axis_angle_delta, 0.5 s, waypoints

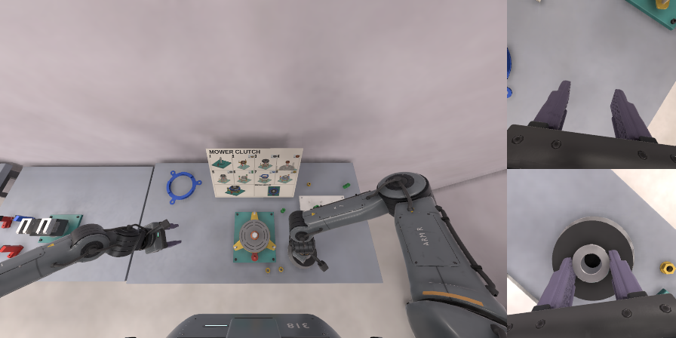R 170 -227 66, -20 -27 -94, -79 61 0, 46. L 241 321 158, 12 -33 -94, -94 -34 0, 55. Base. Head 0 67. Camera 218 0 900, 39 0 -92, 0 -100 0

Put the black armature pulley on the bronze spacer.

right position: 0.2 0.1 2.4; rotation: -0.72 0.70 -0.06 0.3; gripper: 3.6
left position: 0.0 -0.1 0.0
